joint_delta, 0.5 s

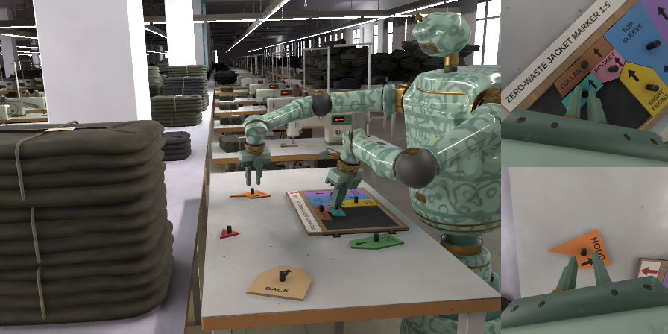R joints 96 35 -103 60 -124 96 77, 620 -346 51, 4 -19 -98, -98 -19 0, 27. L joints 78 19 -86 110 89 -91 -125, 417 -36 45, 15 -30 -94, -89 -45 0, 13. Torso joints 309. Base. Camera 924 1279 491, -17 -96 -23, -98 19 -3

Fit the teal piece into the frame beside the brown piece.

R478493503477498476502500 L479504497498468518488487 B500500500
